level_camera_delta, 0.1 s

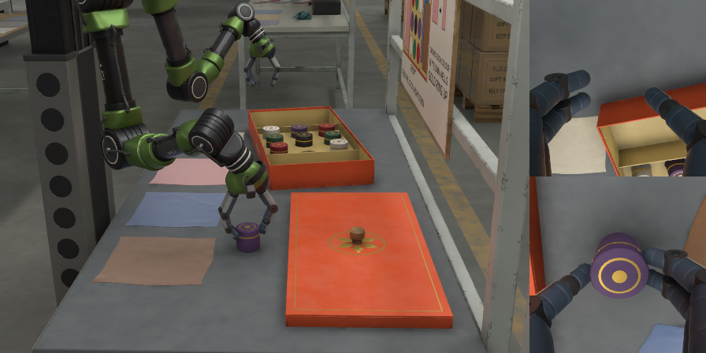R -47 632 1417, 0 100 0, -98 0 -22, 44, tips 0 -31 145, 12 30 147, -12 31 146. L -17 536 2443, 0 100 1, 98 0 -22, 50, tips 0 34 145, 12 -33 147, -12 -33 147. Base. Camera 1480, -1 34 94, 100 2 0

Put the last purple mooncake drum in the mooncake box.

R500486501500500500485t500515496i500488497m500488497 L500500500500500500499t500500500i500501500m500501500 B500500500
